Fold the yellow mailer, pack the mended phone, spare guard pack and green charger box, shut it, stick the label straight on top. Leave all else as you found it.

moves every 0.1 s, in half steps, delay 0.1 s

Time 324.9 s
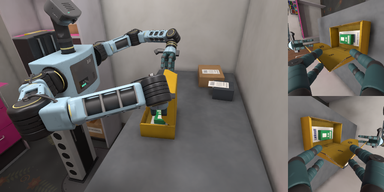C530 R505581387509560579506420560058t519463631i519537631m481537631r481463631e424557336 L521582460474560425519580557057t519537631i519464631m481463631r481537631e476555550

hold
hold
R498500498 L495498497
hold
hold
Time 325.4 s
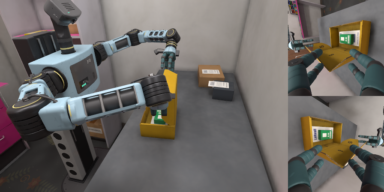C530 R505582387509560579506420560058t519463631i519537631m481537631r481463631e424557336 L521582460474561425520580557057t519537631i519464631m481463631r481537631e476555550

hold
hold
R504502514498498500500 L498504488
R512508527 L498508474
R514508538 L494508460
R510504545 L490504455
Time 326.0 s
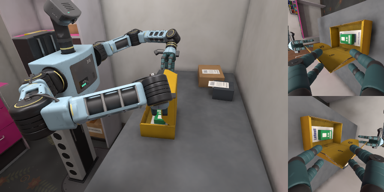C530 R506582389509561579506420560058t519463631i519537631m481537631r481463631e425557337 L521582458474561425520580557057t519537631i519464631m481463631r481537631e477555549

R505500550 L483502452
R503498550 L481500454
R504498542 L487498463r500499500
R503500532498498500500 L488500473502502500500
R493506525482492501500r500502501 L483506482517510494500
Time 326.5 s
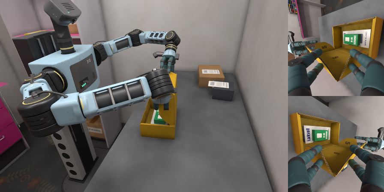C530 R508583398508561579506421561058t519463631i519537631m481537631r481461631e428556339 L519583448474561425520579558057t519536631i519464631m481463631r481539631e480555545

R481512523464484501500 L472512488534518485500r500497500
R467520523452476501500r500503501 L461518493546522479500
R456526520448474501500 L451524499547526477500
R448534519451472499500 L446534504543528478500r500497500
R444540516457470498500r500502500 L443540508538530481500
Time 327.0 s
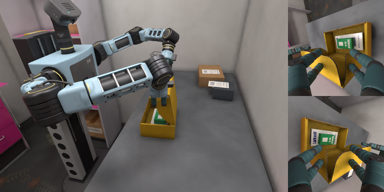C530 R502587403499580560497440580058t519463631i519537631m481537631r481463631e432549343 L512587446474580447536560572057t519537631i519464631m481463631r481538631e482548538

R443546514463470497500 L445546512532530481500
R447548510467472497500 L447548514528528482500
R451552509469474496500 L451550513524526482500
R457552508473476496500m500500501 L457552510522524483500r500497500
R465548509475480495500 L465548507520520485500
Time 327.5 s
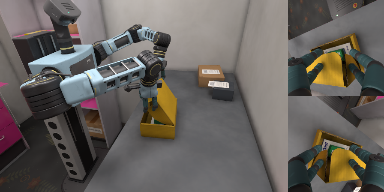C530 R491597405492593536479463590058t519463631i519537631m481538631r481463631e431547344 L501597449478593470558537573057t519537631i519464631m481462631r481538631e482546535

R473542506481486495500 L473542506516514488500
R482528505487492496500r500503499 L482528505511508492500
R490514501494496499500
hold
Rm500498500
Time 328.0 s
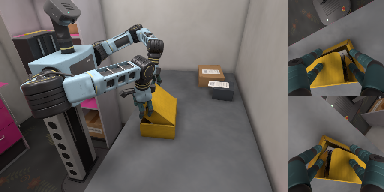C530 R487603406492596525471474592058t519463631i519537631m481538632r481462631e432547344 L497603450482596480565526571057t519536631i519464631m481462631r481538631e483546534

R498500502 Lr500496501
Lm500502501
R495492495m500498499 Lm500502500
R487478482502502500500m500497499r500504500 L498500502502502498500r500496500
R490460473510512501500 L499502506504504497500
